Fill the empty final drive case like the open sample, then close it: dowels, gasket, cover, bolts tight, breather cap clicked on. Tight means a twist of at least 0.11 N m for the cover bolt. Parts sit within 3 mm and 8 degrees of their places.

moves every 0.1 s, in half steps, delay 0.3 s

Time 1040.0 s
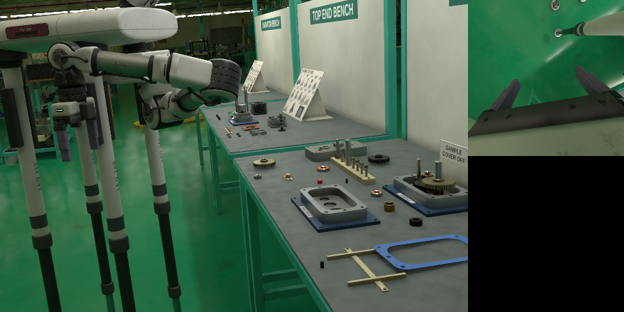C514 R401562535500600500525500597110e489526541

B501506500
B502515500
B502521500
B502520500
B502512500
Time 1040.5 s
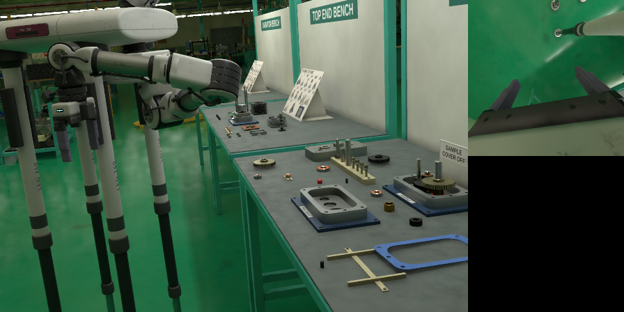C514 R401562536500600500525500597110e489526542

hold
hold
hold
hold
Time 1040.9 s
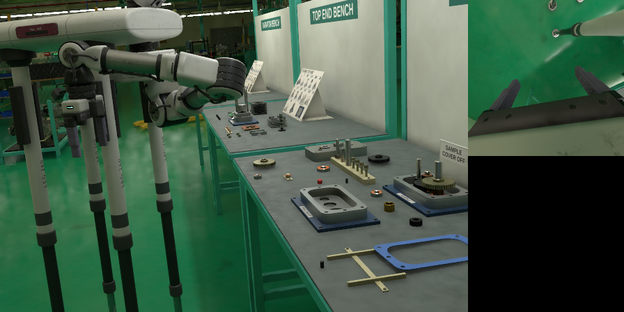C514 R405562544500600500525500597110e492526549

hold
hold
B500499500
B499493500
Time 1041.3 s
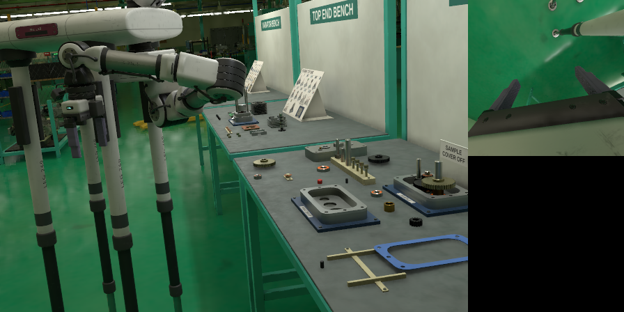C514 R404562543500600500525500597110e492526549

B497485500
B496479500
B496479500
B498487500
hold
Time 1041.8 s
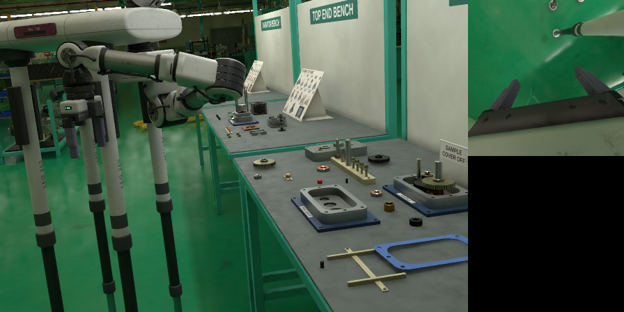C514 R403562541500600500525500597110e490526546

hold
hold
hold
hold
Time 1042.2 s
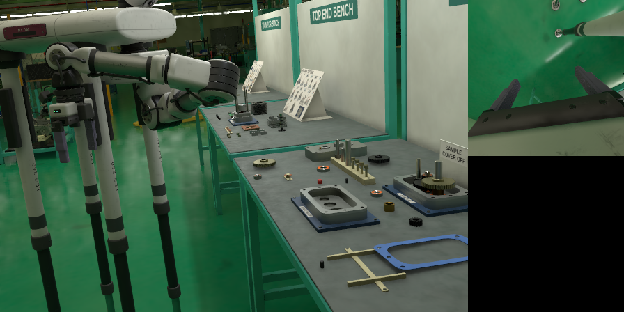C514 R401562535500600500525500597110e488526540

hold
B500501500
B498506500
B494513500
B491518500
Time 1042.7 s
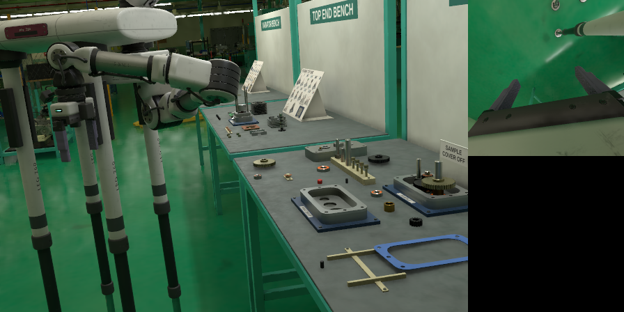C514 R401562535500600500525500597110e488526541

B492516500
B496508500
hold
hold
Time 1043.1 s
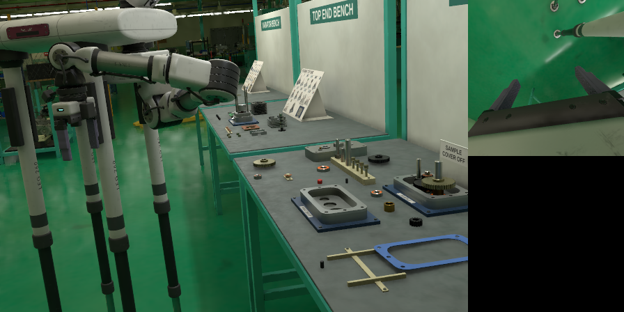C514 R400562540500600500525500597110e487526546

hold
hold
hold
hold
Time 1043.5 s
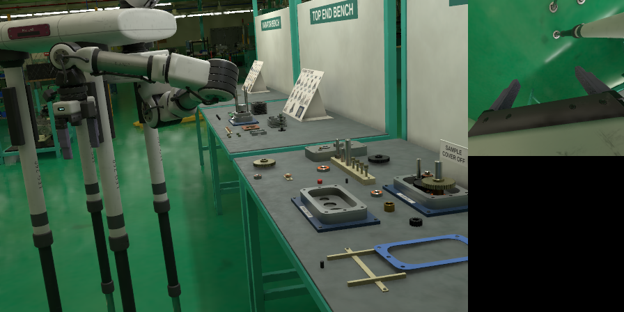C514 R400562542500600500525500597110e487526548

B504498500
B513494500
B521490500
B521490500
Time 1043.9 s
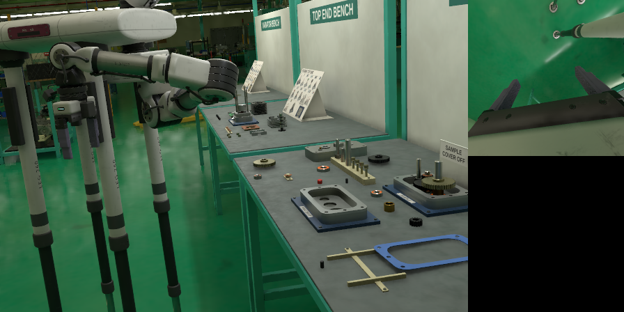C514 R400562542500600500525500597110e487526547

hold
hold
hold
hold
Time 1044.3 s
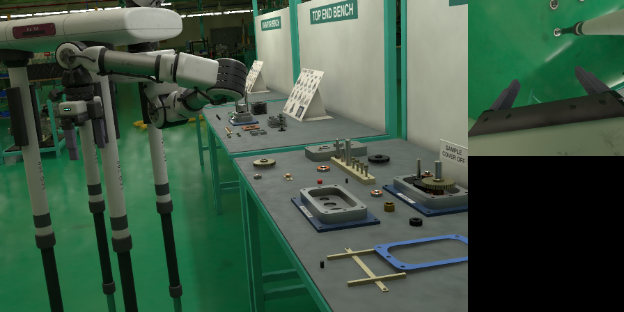C514 R407562536500600500525500597110e494526542

hold
hold
hold
hold
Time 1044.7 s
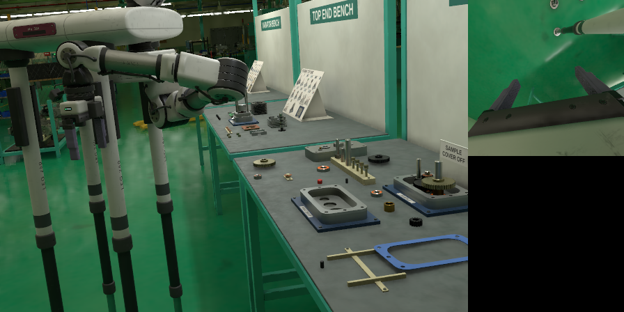C514 R406562537500600500525500597110e493526543

hold
B497502500
B489508500
B482513500
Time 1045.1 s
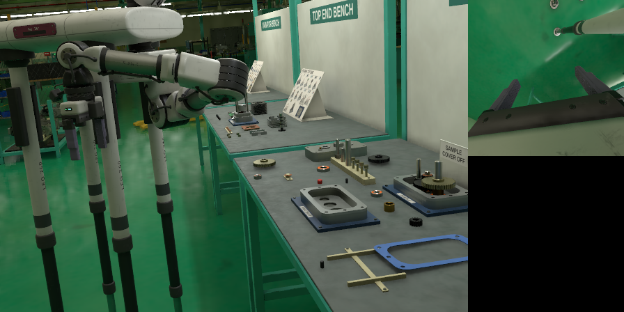C514 R406562537500600500525500597110e493526543

B483512500
B491506500
hold
hold
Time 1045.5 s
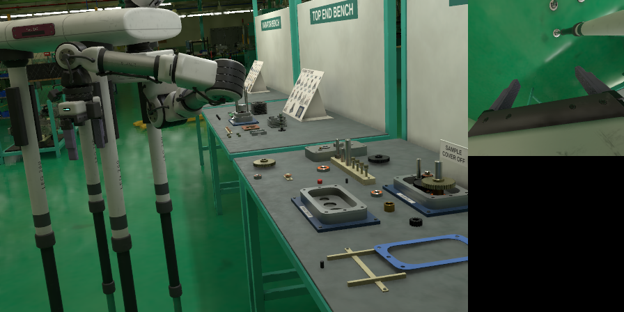C514 R403562541500600500525500597110e490526546

hold
hold
hold
hold
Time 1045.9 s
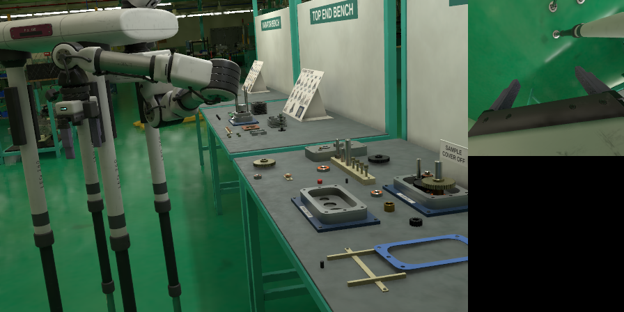C514 R401562543500600500525500597110e488526548

B503497500
B511489500
B519481500
B523477500
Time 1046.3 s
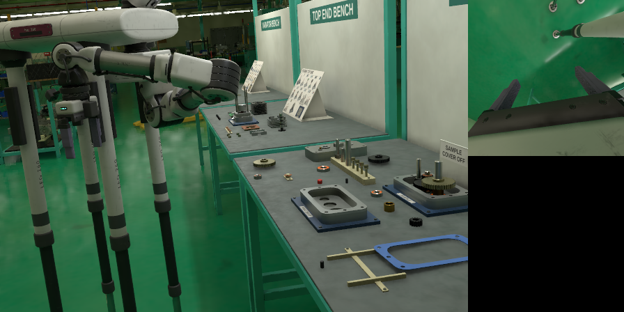C514 R401562543500600500525500597110e488526548

B519480500
B510489500
hold
hold
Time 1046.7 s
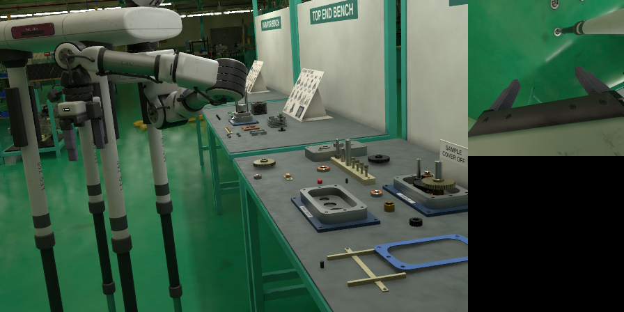C514 R406562534500600500525500597110e493526540

hold
hold
hold
hold
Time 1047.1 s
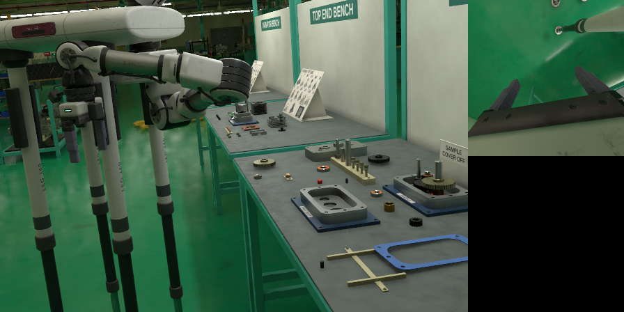C514 R407562531500600500525500597110e495526537

hold
B506497500
B516493500
B523490500
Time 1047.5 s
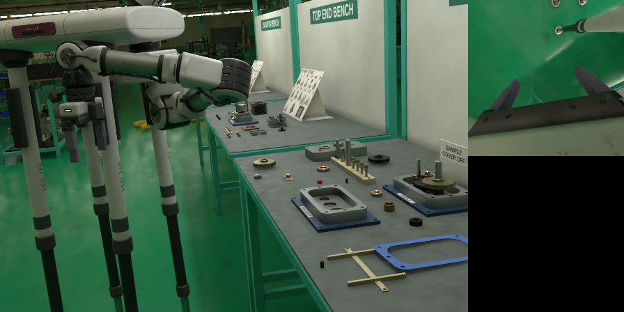C514 R407562531500600500525500597110e495526537

B520491500
hold
hold
hold
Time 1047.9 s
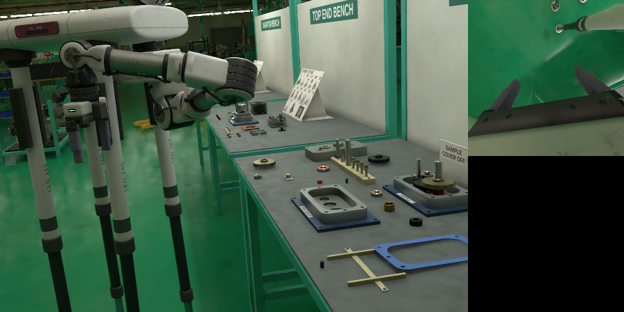C514 R414562526500600500525500597110e501526531

hold
hold
hold
hold
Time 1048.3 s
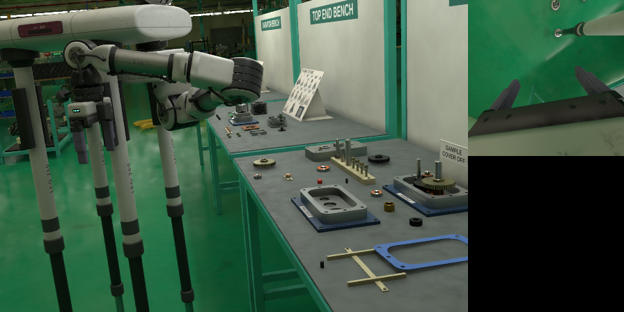C514 R414562526500600500525500597110e501526531

hold
hold
B495502500
B485507500
